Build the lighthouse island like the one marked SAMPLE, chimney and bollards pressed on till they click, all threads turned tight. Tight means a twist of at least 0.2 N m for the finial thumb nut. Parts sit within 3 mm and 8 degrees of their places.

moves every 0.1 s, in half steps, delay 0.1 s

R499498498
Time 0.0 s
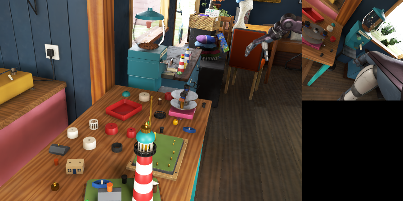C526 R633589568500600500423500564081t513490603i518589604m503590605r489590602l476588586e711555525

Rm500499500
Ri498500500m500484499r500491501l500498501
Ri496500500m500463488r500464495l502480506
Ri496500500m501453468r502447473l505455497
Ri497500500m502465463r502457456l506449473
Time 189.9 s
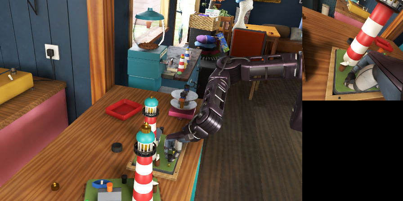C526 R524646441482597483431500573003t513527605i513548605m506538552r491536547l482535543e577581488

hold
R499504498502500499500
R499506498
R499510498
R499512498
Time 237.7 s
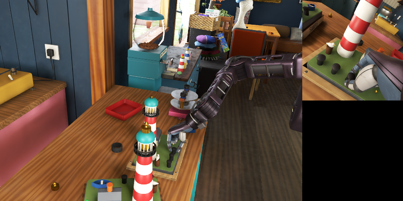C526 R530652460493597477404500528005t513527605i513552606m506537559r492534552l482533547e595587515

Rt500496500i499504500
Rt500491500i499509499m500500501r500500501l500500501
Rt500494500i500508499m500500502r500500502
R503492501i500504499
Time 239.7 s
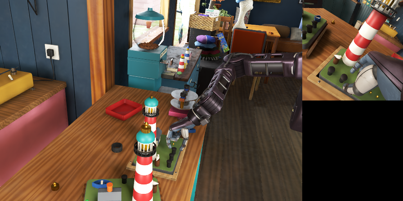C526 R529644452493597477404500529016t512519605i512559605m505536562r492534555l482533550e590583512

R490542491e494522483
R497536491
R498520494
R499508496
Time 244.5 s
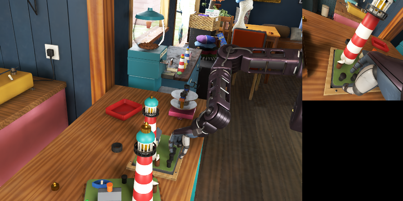C526 R529640440482597484431499573017t513519605i513560605m505536562r492534555l483533550e575570487

R485520505e504528505
R479532507e509552507
R480540505e510558503
R485542501e509556497
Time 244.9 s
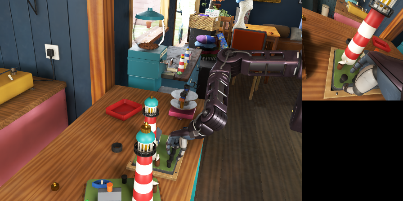C526 R527644441482597484431500572017t513519605i513560605m505536562r492534555l483533550e576575488

R492540494e511556496
R495528493e509542495
R499514496
hold
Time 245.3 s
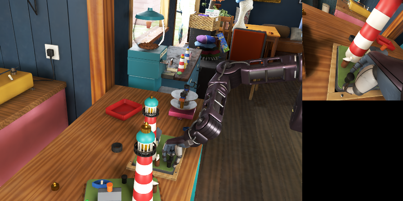C526 R524652441483597484431500572017t513519605i513560605m505536562r492534555l483533550e578585487

hold
Rt500506500i500495500
hold
Rt500506500i500495500
Rt500506500i500495500
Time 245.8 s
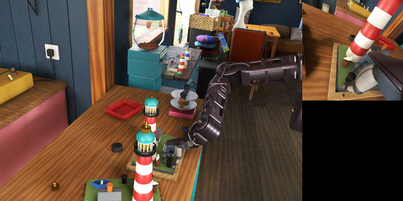C526 R524652441482597484431499572011t513523605i513557605m505536562r492534555l483533550e578586487

Rt500506500i500495500
Rt499506500i500495500
Rt500503499i500498499
Rt500505498i500495498m500500499r500500499l500500499
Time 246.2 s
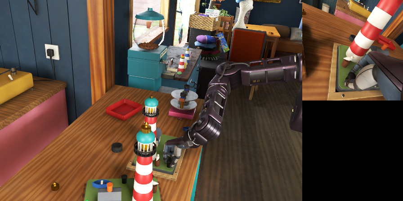C526 R524652441482597484431499572003t513528605i513552606m505537562r492534555l483533550e578586487

Rm500500498r500500498l500500498
Rt500506498i501494499m500500497
Ri501495499r499500498
R502496499
hold
R502494499m500500499l500501499
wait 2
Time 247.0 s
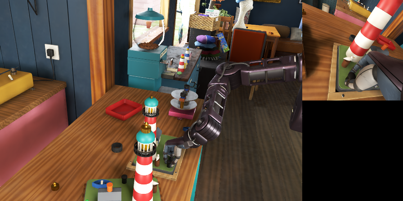C526 R524652441482597484431499572003t513529605i513552606m505537559r491534553l482533548e578586487

Rt501507498i501493498
R502498499t501512496i501488496m500500499r500501499l500500499
R502500499t502517494i503484494m500500497r500500498l500500498
R502500499t501513496i502488496m500500498
R502500499500502500500t500504499i500497499m500500501r500499500l501500500
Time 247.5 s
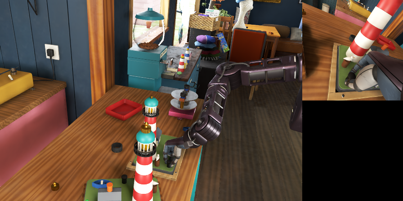C526 R524652441482597484431499572002t513529605i514551605m505537556r491534551l482534546e578586487

Rt500498500i499502500r500500502l500500501
Rt500496500i500504500r500500501
Rt500495500i500506500r500500501l500500501
Rt500491500i500508500m500500502r500500502l500500501
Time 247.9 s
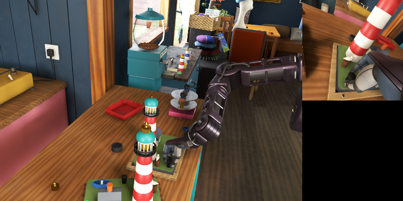C526 R524652441482597484432499573006t513526605i513554605m505537558r491534552l481534547e578586487

R502496499t500494500i500505500l501499502
R504482501m500500502l501499502e498484507
R510466503m500500502r500500502l501499502e493458511
R518446511499502498500i499500500m500500502e488422513
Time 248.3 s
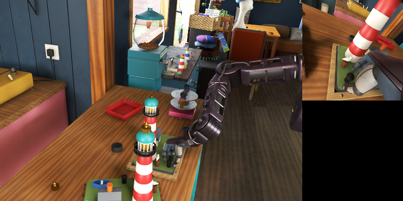C526 R525650441482597484432500573016t513520605i513560605m505537560r491534554l482533549e578585487

R528434520499508496500t500496500i499504500l500500501e491404518
R540432535499516492500e496394518
R545442546499524490500
R543468557498530488500e510434522
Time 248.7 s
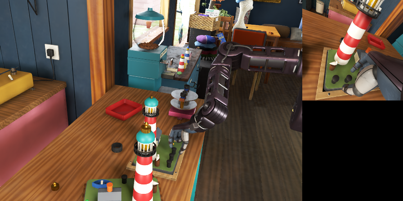C526 R530638446484597484437502578021t513517605i512563605m505537562r491534555l482533550e576568491

R534492562496532489500e514460527
R523518566496532489500e515488531
R514534565496532489500e510506522
R506540555499526490500e503508509
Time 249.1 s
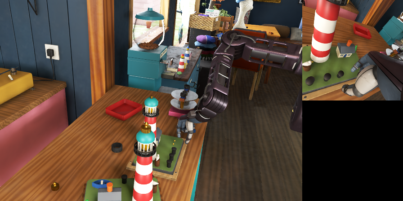C526 R537639461488598485459509591022t513516605i512564605m505537562r491534555l482533550e579560497

R501534540498520494500e502508506
R501522521e501506502
Re500504500
R499498498502500499500
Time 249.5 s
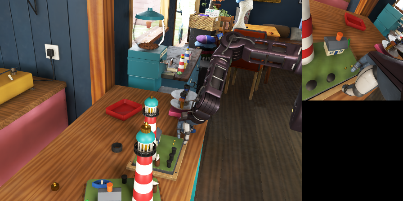C526 R537644466489598485467511594022t513516605i512564605m505537562r491534555l482533550e579561498

hold
hold
R502496499
R502484499e501486502
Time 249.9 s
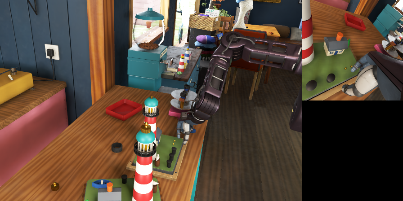C526 R537643466490598485467511594022t513516605i512564605m505537562r491534555l482533550e579561498

R501468497e501470502
R501452497e500454500
R501442497e501446502
R501442497e501446502
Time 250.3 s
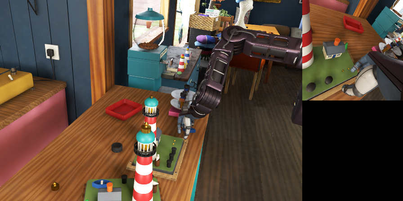C526 R537636466490598485467511594022t513516605i512564605m505537562r491534555l482533550e579555498

R501444497e501448502
R501452497e500452500
R501452497e500452500
R501460497e498456501
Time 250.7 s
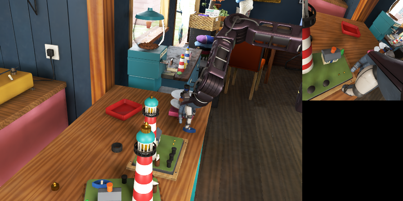C526 R537625466490598485467511594022t513516605i512564605m505537562r491534555l482533550e579545498

R501474497e499468498
Re500488500
R500498500e500498500
hold
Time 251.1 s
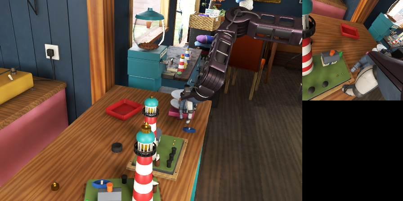C526 R537621466490598485467511594022t513516605i512564605m505537562r491534555l482533550e579539498

hold
R501498497
R500498500500502500500
R497498516497506499500
R495498540497512497500
R496504567498522494500
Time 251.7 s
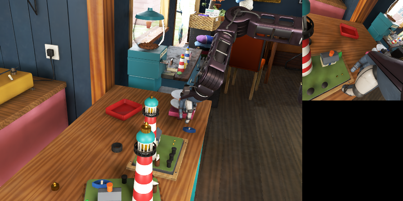C526 R537621468490598485469511594022t513516605i512564605m505537562r491534555l482533550e580539499

R500512587497530492500
R509526592499536492500e521516535
R518538587503536490500e516522526
R528552579507536491500
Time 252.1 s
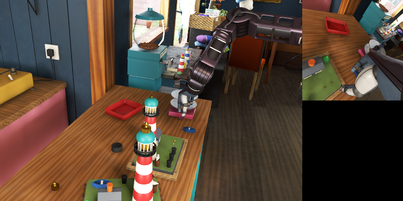C526 R537625486492599485491514599022t513516605i512564605m505537562r491534555l482533550e584542507

R537562570509536490500
R544570561514534491500
R547574551516532490500
R543568538514528491500e500550489
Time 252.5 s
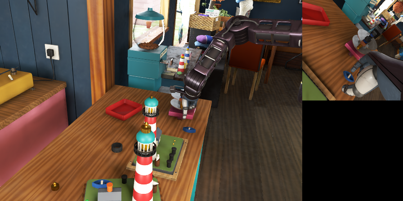C526 R544638500496600494516507599022t513516605i512564605m505537562r491534555l482533550e586553509

R536554525511522494500
R521530512507512495500
hold
hold
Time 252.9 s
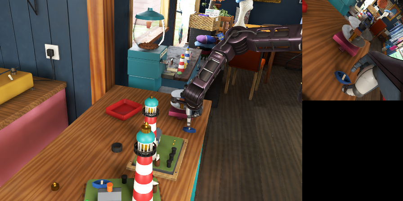C526 R550647506500600500528500596022t513516605i512564605m505537562r491534555l482533550e586558508

hold
R501512504
R504526511
R507536514
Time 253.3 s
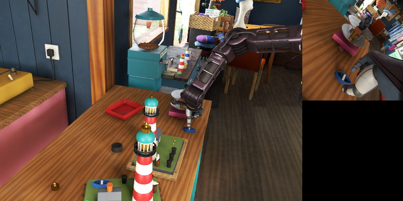C526 R550649506500600500528500596022t513516605i512564605m505537562r491534555l482533550e586559507

R505540515
R503538508
R503532501501500502500
R501518497
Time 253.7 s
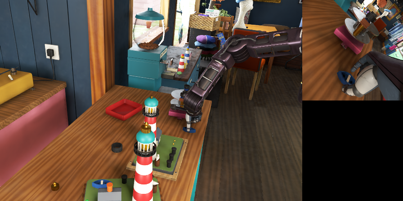C526 R551657509500600500528500596022t513516605i512564605m505537562r491534555l482533550e588565506

hold
hold
Rt500507500i500495500
hold
Rt500506500i500495500
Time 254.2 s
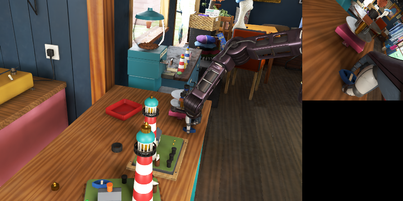C526 R551658509500600500528500596020t513517605i512563605m505537562r491534555l482533550e588567506

Rt500505500i500494500
Rt500504500i500494500
Rt500502500i500496500
Rt500505498i501494498
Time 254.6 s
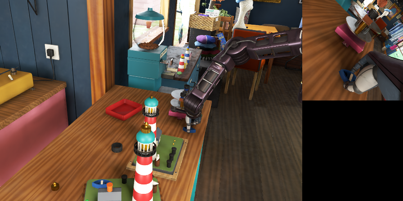C526 R551658509500600500528500596011t513523605i512557606m505537562r491534555l482533550e588567506

Rt501511496i502489496m500500497r500500498l500500498
R501496497t501516495i502486495l501500498
R499482498500498500500r500500497
R498466501500496500500m500500497l501501498e498468513
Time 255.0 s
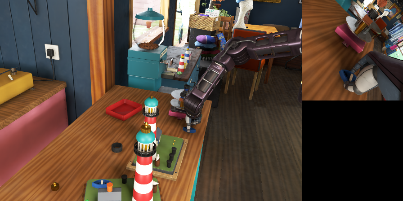C526 R551658509500600500528500596009t513524604i513555605m506537560r492534554l482533548e588566506

R495464504498486501500r500500498e500462517
R492472507496476501500m500500497r500500498l500500498
R488482508496468499500e512482523
R484490510496464499500m500500498r500500498l500500498e517496524
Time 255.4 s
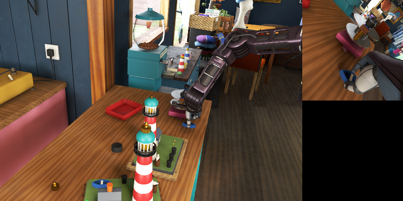C526 R550652510499600499520501598009t513524604i513555605m506537557r492534552l482533546e588561509

R483494506496460499500e522504526
R484498503496460501500m500500498r500500498l500501498e524506526
R485498499498460501500
R485496494498460501500
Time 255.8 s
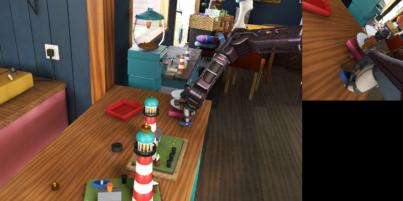C526 R547651512500600496493504600009t513524604i513555605m506537555r492534549l482534544e592560514

R484496491497460499500m500501499r500501499l500501499e513496514
R485496486497462499500e515506514
R486496484498462501500e518510515
R485494480498460501500e518508515
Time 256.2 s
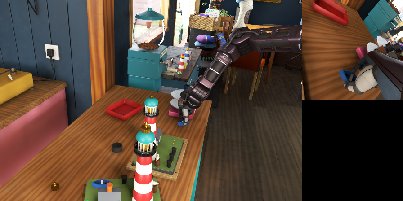C526 R543650510503600494463506593010t513524604i513555605m506538553r492534548l482535543e595561517

R484494474498460501500t502515495r500501499e517508513
R484492467500460500500e513510508
R485490463500462500500
R483486457500460500500
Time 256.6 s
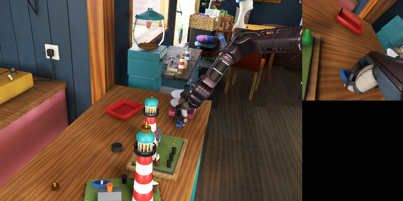C526 R540649505504600495439507579009t513525604i512556605m506538553r492535547l482535543e598562519

R485484450501460502500
R485484444501460502500
R483482434503462503500
R483482426504462505500e476488481
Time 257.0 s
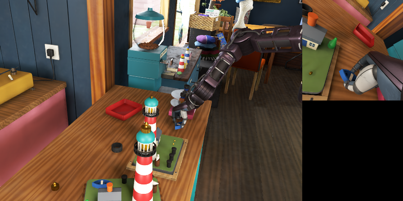C526 R538647497505600496422506562009t513525604i512556605m506538553r492535547l482535543e596561518

R482486417504460505500e472492474
R482494417502462506500e478508474
R481510434502468506500e490532478
R483522457502478506500e501544485
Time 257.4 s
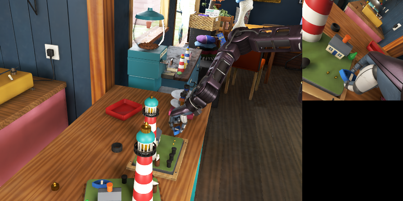C526 R534644482502600500408502539009t513525604i512556605m506538553r492535547l482535543e592560514

R491520480501488504500e506532494
Rt500513496i502486496r499501500
hold
hold
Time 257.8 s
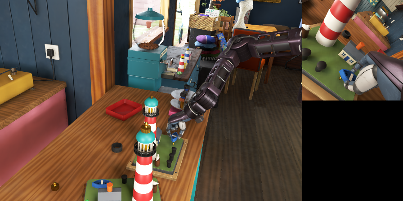C526 R531648477500600501404500529009t513525604i512556605m506538553r492536547l482535543e592566512

R501506497500498500500
R501512497500496500500e509518501
R501514497e511524500
R502514499e510524499
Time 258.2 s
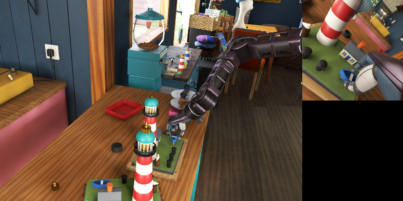C526 R532649477500600500404500528009t513525604i512556605m506538553r491536547l482535543e593567512

R501514497e505518496
R501514497
R501512497
R501508497
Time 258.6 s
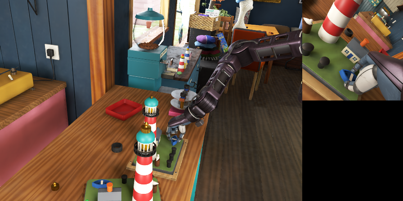C526 R532652477500600500404500528009t513525604i512556605m506538553r491536547l482535543e594571511

hold
hold
R499500498502500499500
hold
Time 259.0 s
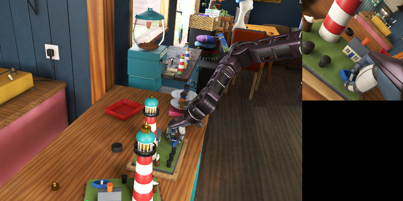C526 R532653477500600500404500528009t513525604i512556605m506538553r491536547l482535543e594572511

hold
Rt501507498i501493498
R501498497500502500500t500501500i500500501
Rt500498500i500502500
R501500497t500496500i500504500
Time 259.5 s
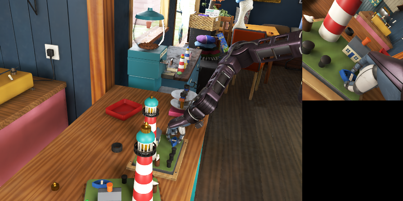C526 R532653477500600501404500528011t513524604i512557605m506538553r491536547l482535543e594572511

Rt500496500i500504499
R501496497t500496500
R501476497t500496500i500501500m500499504r500500503l500500501
R503452497t500495500i500502500m500498506r500498505l500498504
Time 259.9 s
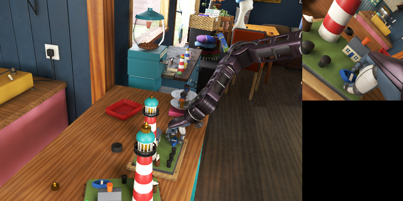C526 R532653477500600501404500528017t512520604i512561605m506538553r491536547l482535543e594572511

R513420495501502502500m500499506r500499503l500499503e504448530
R524400496501504502500i500502500m500500505r501498503l501499505e506432536
R525386500501504502500r501499503
R519384506501502504500m500500502l501499503
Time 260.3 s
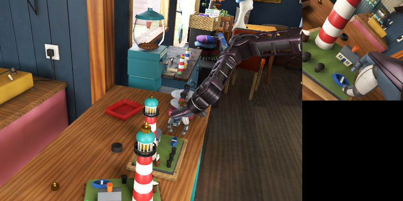C526 R534639476499600501404499530022t512516604i512563605m506536560r491534551l481533547e595563516

R502384518503498508500r500500502l500500501
R482392534504492511500l500500501e524424532
R457410547505484515500r500500501
R441428554504478518500
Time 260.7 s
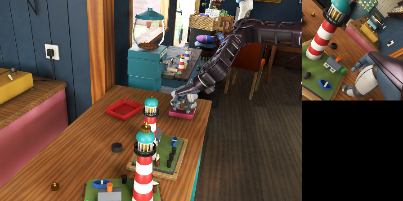C526 R534616480493600502404493528022t512515604i512563605m506536562r492534554l482533550e599549523

R439454549503480516500
R448472539503484514500
R469488521503490508500
R487494506
